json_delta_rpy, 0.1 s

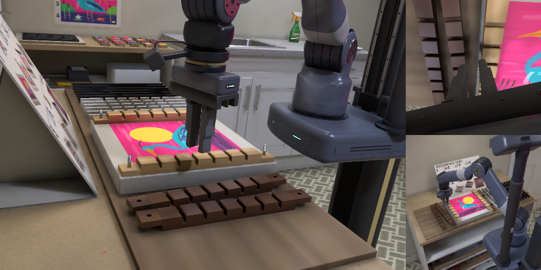R 521 300 102, -1 0 -100, 39 -92 0, 19. Base. Camera 740 858 329, -35 -87 -34, -94 34 9

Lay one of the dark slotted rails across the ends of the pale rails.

{"arm": {"position": {"x": -4.9, "y": 6.8, "z": -4.1}, "rotation": {"roll": 0.0, "pitch": 0.0, "yaw": -3.0}, "grip": 0.38}}
